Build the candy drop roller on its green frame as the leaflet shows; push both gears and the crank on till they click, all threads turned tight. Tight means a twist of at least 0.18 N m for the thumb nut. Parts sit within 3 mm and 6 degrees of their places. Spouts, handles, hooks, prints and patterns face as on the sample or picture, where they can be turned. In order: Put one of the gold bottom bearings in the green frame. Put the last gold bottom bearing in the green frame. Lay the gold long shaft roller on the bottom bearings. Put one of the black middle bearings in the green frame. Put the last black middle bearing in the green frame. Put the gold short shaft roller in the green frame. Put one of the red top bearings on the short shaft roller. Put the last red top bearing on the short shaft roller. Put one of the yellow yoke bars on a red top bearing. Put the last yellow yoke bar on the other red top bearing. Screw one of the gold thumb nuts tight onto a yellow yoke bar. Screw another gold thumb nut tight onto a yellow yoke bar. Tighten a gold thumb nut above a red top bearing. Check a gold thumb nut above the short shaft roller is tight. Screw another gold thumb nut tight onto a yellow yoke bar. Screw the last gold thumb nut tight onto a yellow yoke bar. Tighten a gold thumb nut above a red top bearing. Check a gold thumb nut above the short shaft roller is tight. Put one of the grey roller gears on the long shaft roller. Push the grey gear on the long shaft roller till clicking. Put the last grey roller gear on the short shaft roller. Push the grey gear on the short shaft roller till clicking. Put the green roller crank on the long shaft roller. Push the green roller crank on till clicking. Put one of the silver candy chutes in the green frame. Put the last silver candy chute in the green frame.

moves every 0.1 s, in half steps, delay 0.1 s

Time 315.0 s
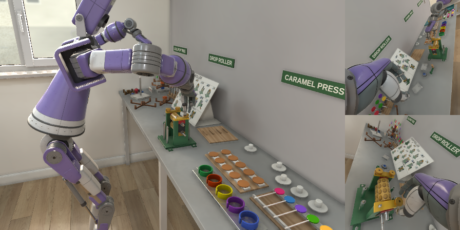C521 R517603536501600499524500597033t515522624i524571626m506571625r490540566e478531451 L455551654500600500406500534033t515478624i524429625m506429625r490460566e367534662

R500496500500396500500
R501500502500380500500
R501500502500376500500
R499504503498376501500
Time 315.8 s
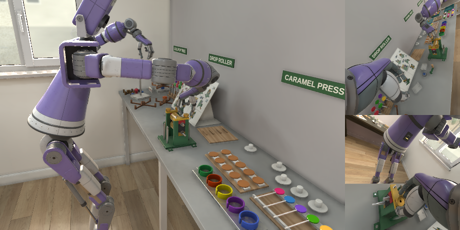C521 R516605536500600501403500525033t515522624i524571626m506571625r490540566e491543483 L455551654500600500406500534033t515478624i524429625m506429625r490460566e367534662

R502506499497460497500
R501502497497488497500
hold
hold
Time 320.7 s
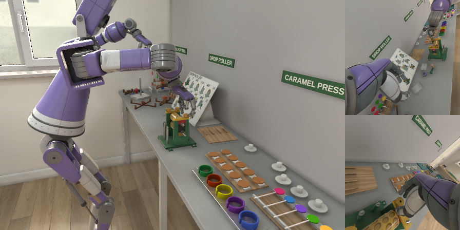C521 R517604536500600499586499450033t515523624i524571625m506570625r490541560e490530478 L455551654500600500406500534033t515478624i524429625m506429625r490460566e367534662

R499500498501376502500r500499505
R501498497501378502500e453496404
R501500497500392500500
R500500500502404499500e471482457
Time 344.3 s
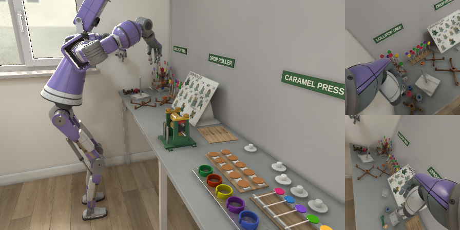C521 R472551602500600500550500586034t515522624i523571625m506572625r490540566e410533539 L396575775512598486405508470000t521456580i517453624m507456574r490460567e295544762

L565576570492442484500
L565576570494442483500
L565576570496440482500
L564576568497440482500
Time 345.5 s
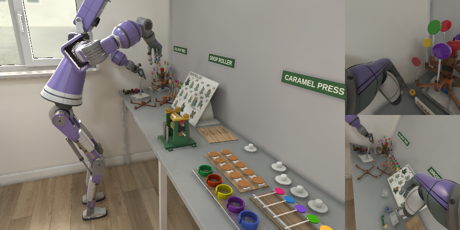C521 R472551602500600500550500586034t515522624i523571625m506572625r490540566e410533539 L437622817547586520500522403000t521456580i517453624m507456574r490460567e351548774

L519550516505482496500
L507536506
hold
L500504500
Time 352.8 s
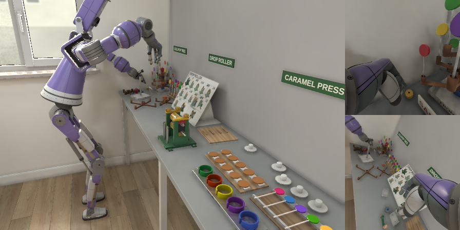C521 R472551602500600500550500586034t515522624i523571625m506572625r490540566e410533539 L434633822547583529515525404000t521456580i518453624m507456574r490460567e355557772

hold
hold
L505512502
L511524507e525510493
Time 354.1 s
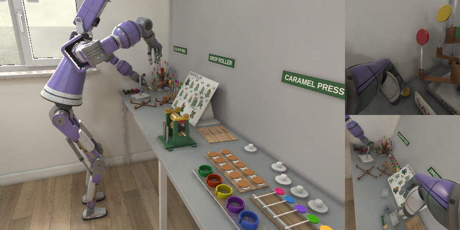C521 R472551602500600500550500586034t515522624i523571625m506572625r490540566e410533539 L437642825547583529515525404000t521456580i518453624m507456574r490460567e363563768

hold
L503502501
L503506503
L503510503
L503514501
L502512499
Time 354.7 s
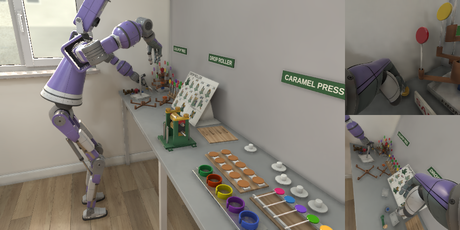C521 R472551602500600500550500586034t515522624i523571625m506572625r490540566e410533539 L438643825547583529515525404000t521456580i518453624m507456574r490460567e364564768

L500500500
hold
L500500500i499500500
hold
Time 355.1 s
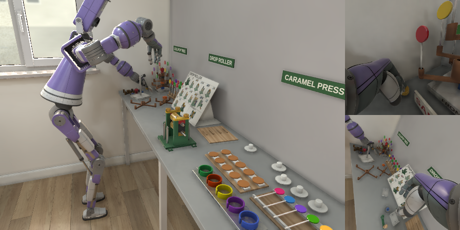C521 R472551602500600500550500586034t515522624i523571625m506572625r490540566e410533539 L438643825547583529515525404000t521456580i518452624m507456574r490460567e364564767

hold
hold
hold
L500502500
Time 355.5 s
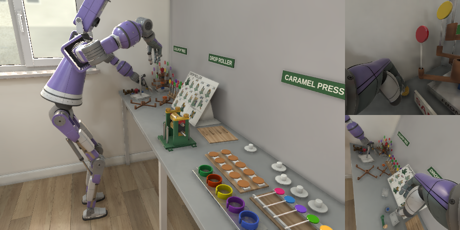C521 R472551602500600500550500586034t515522624i523571625m506572625r490540566e410533539 L438643825547583529515525404000t521456580i517452625m507456574r490460567e364564767

L500504500
hold
hold
L502506499
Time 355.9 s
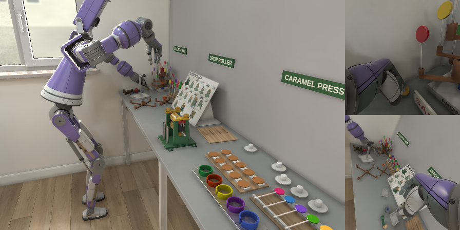C521 R472551602500600500550500586034t515522624i523571625m506572625r490540566e410533539 L438643825547583529515525404000t521456580i517452625m507456574r490460567e364564767

hold
L497506493
L493504486
L487506482i500502499
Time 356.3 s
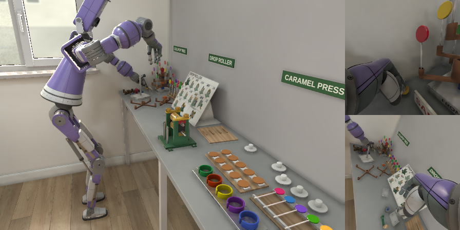C521 R472551602500600500550500586034t515522624i523571625m506572625r490540566e410533539 L438643825547583529516525404000t521456580i517450625m507456574r490460567e364564767

L486506480i500503499
L486506480
L488506479i500503499
L489506483i501505498
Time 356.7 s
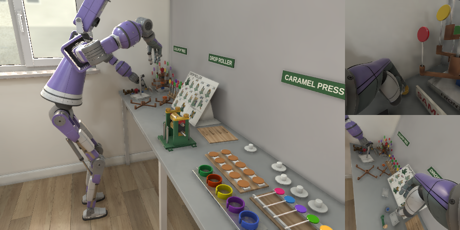C521 R472551602500600500550500586034t515522624i523571625m506572625r490540566e410533539 L435643821547583530516525404000t521456580i517449625m507456574r490460567e361563769

L490506485
hold
Li500504499
L499506498i500504499
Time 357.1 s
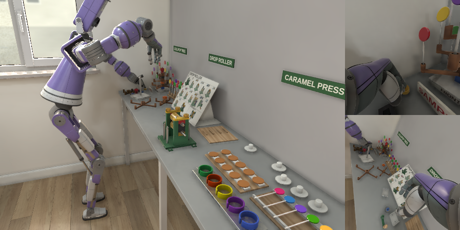C521 R472551602500600500550500586034t515522624i523571625m506572625r490540566e410533539 L434643819547583530516525405000t521456580i517452624m507456574r490460567e359563770

Li501505498
L500500500500500500500i500502499
L499490498
L500476496i500503499
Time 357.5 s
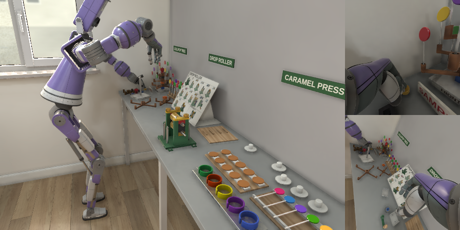C521 R472551602500600500550500586034t515522624i523571625m506572625r490540566e410533539 L433643819547583530516525405000t521456580i518454624m507456574r490460567e359563770

L504458492i500499500
L507448485i499497501
L510446471
L515448460
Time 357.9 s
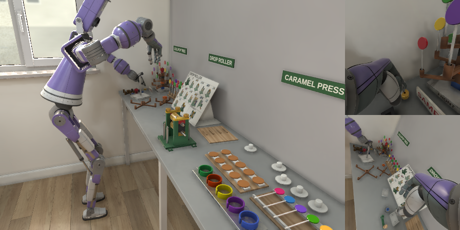C521 R472551602500600500550500586034t515522624i523571625m506572625r490540566e410533539 L434636817547583530516525405000t521456580i518454623m507456574r490460567e356559771

L514458463
L511470472e501482504
L507484485
hold
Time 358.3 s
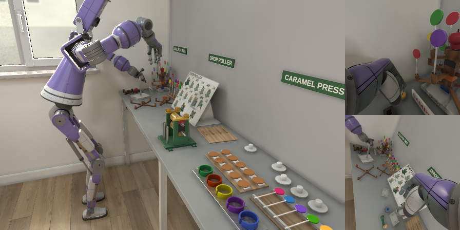C521 R472551602500600500550500586034t515522624i523571625m506572625r490540566e410533539 L436627810547583530516525404000t521456580i517452624m507456574r490460567e354555773

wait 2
Lt500500501i500498501m500500501
Lt500501513i499486503m499500508
Lt498514535i500472504m498491530
Lt495542542i502459502m499462547
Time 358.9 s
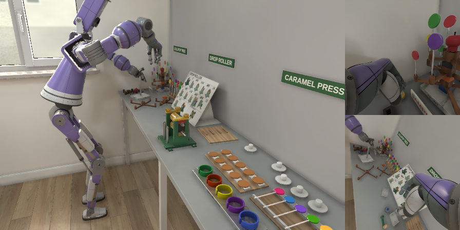C521 R472551602500600500550500586034t515522624i523571625m506572625r490540566e410533539 L437626809547583530516525404000t521456584i517448626m506456576r490460567e355554773

Lt495552527i505456497m500441539
Lt497541507i505469496m502449518
Lt499519499i505484497m502477502
Li503491497m501491499
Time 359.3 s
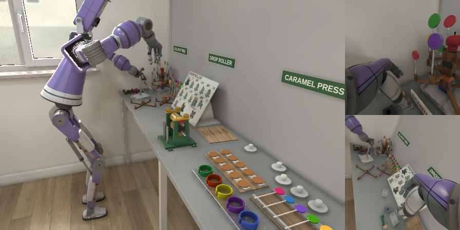C521 R472551602500600500550500586034t515522624i523571625m506572625r490540566e410533539 L437626809547583530516525404087t515505624i521403627m506403626r490460567e355554773

Lt500503500m500496500
hold
hold
L500496504494506507500t500494502i500509502m500505500
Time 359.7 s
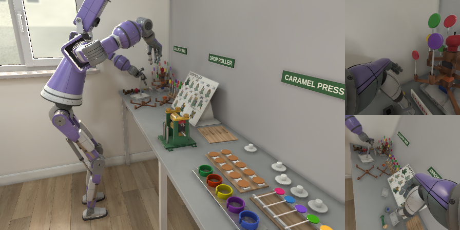C521 R472551602500600500550500586034t515522624i523571625m506572625r490540566e410533539 L437626809547583530516525404096t515512623i524394624m506394625r490460567e355554773

L499492509490514514500t500488502i500515502m500511500
L498484518486524526500t500486501i500515501m500512500
L499482520483532534500i500511500m500512500
L500480522483538540500t500492499i500510500m500512500
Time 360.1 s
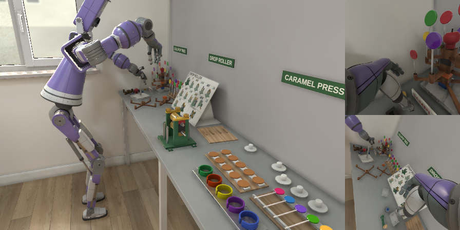C521 R472551602500600500550500586034t515522624i523571625m506572625r490540566e410533539 L437625811541589521505521402079t515501625i524408626m506404625r490460567e352552774

L500484522485540544500t500489500i500511500m500512500
L501492525488540547500t500487500i500511500m500512500
L502506523491536544500t500489500i500504500m500505500
L500538522495522532500t500497500i500503500m500505500e549504488
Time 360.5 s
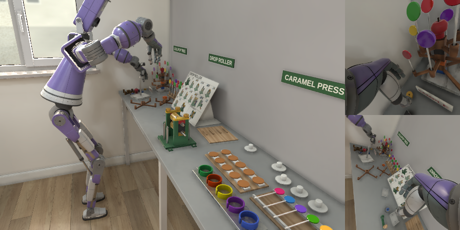C521 R472551602500600500550500586034t515522624i523571625m506572625r490540566e410533539 L436623815515599503474507404053t515488625i524422626m506419625r490460567e354547774

L496566518497506516500t500498500m500504500
L496568512t500498499i500504499m500503499r500499499
L498550505t501487498i500507499m500506499r500500497
L500524500t500498500i500501500m500501500r500500499
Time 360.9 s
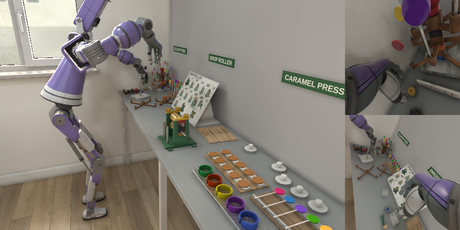C521 R472551602500600500550500586034t515522624i523571625m506572625r490540566e410533539 L435633818500600499465499406043t515483624i524425625m506424625r490460566e363550771

L499508498t500502501i500497501m500499501r500500501
Li500496500
Li500498500m500499500
L500504500
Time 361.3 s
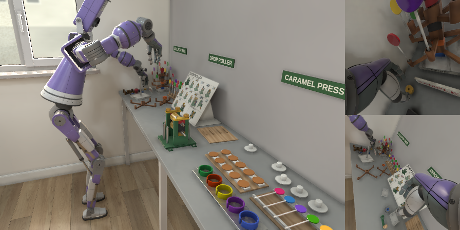C521 R472551602500600500550500586034t515522624i523571625m506572625r490540566e410533539 L435636818501600499465500406041t515481625i524425625m506425626r490460566e363552771

L501520502501500502500
L501540502
L501546502
L500540500
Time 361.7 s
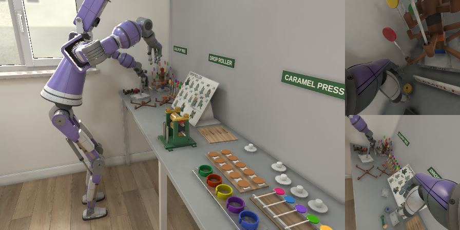C521 R472551602500600500550500586034t515522624i523571625m506572625r490540566e410533539 L435641818500600500465500406041t515481625i524425625m506425625r490460566e365554770

L500522500
hold
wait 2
Lt500493500i500506500m500506500
Lt500488500i500512500m500511500
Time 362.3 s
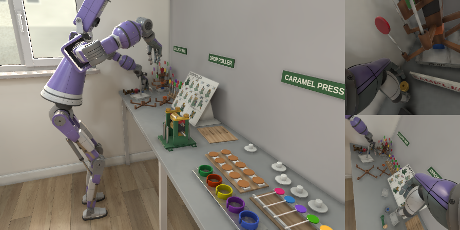C521 R472551602500600500550500586034t515522624i523571625m506572625r490540566e410533539 L435645818500600500465500406041t515481625i524425625m506425625r490460566e367558768

Lt500488500i500512500m500512500
Lt500495499i500502499m500502499r500500499
Lt501489497i499504498m500504498r500500497
Lt501482494i499507497m500507497
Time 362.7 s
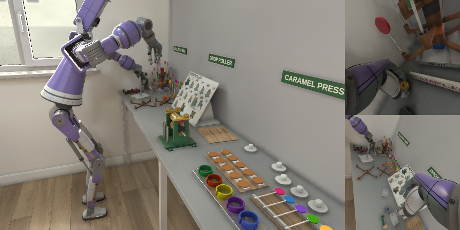C521 R472551602500600500550500586034t515522624i523571625m506572625r490540566e410533539 L435645818500600500465500406022t515472625i524435626m506435625r490460566e367558768

Li499509498m500509497r500500497
Li499509498r500500497
hold
Lr500500497
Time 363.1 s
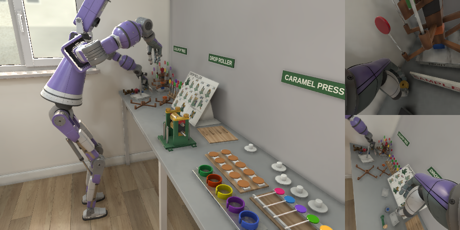C521 R472551602500600500550500586034t515522624i523571625m506572625r490540566e410533539 L435645818500600500465500406019t516469624i524435625m507435625r490460562e367558768

hold
L500488500r500499497
L500470500
L502446495e482462513
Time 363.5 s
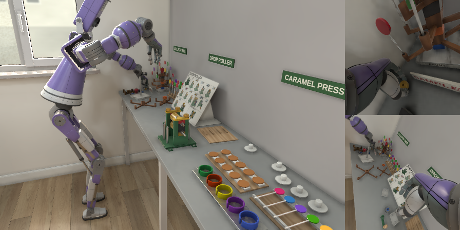C521 R472551602500600500550500586034t515522624i523571625m506572625r490540566e410533539 L435644819500600500466500406019t516469624i524435625m507435625r490459558e367557768

L504428483500498500500r500499498
L510424458500494500500
L517438425500490500500
L524450399500486500500
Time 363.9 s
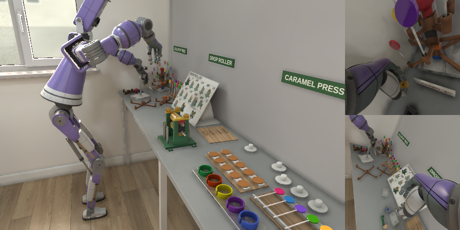C521 R472551602500600500550500586034t515522624i523571625m506572625r490540566e410533539 L436630813500600500468500405019t515469624i524435625m507435625r490458556e362549772

L529460384501484502500e518476496
L531466377499484503500e539480490
L531466377498484501500e544484486
L530466375498482501500e551488481
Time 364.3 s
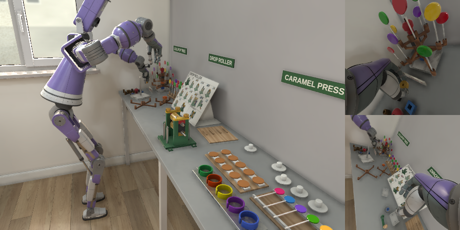C521 R472551602500600500550500586034t515522624i523571625m506572625r490540566e410533539 L441622790500600501479501402019t515469624i524435625m507435625r490458556e365545771

L530466380498482501500e559490474
L530468375499484503500e567492468
L529468378498484501500e570492463
L528470376501482502500e573494456
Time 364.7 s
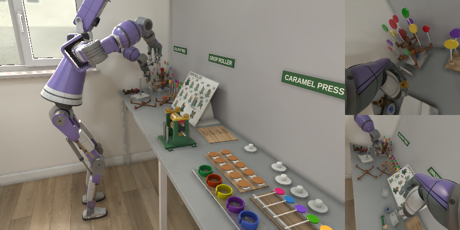C521 R472551602500600500550500586034t515522624i523571625m506572625r490540566e410533539 L447615765500600500490500400019t515469624i524435625m507435625r490458556e376542766

L530462380500482500500e575492449
L529466378498484501500e573494443
L529468378498484501500e574494434
L530466380500484500500e576478423
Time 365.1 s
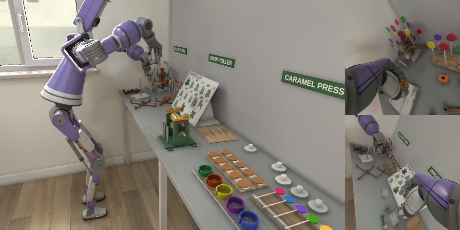C521 R472551602500600500550500586034t515522624i523571625m506572625r490540566e410533539 L452608740500600500503500400019t515469624i524435625m507435625r490458556e391541756

L530466380501484502500e575458410
L528466381500482500500e570454401
L529464378500482500500e560470398
L527468385498484501500e549492403
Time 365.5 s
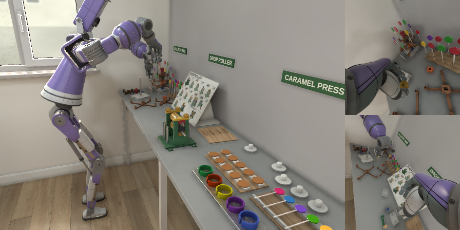C521 R472551602500600500550500586034t515522624i523571625m506572625r490540566e410533539 L458601715500600501515501401019t515469624i524435625m507435625r490458556e405534739

L526472392498486501500e541500405
L521474413500488500500
L514482435500492500500
L508488465
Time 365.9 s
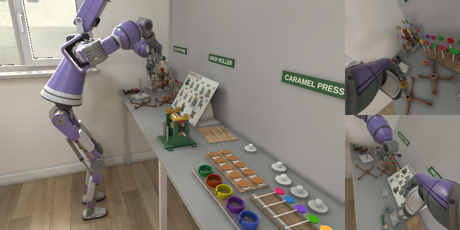C521 R472552602500600500550500586034t515522624i523571625m506572625r490540566e410533539 L463595695499600500525501403019t515469624i524435625m507435625r490458556e414533719

L503496486500498500500
L501500497
hold
hold
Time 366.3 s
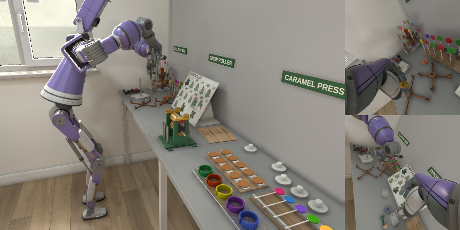C521 R472551602500600500550500586034t515522624i523571625m506572625r490540566e410533539 L463595692499600500526501403019t515469624i524435625m507435625r490458556e415533715

hold
B500498500
B500496500
B499493500
B499491500
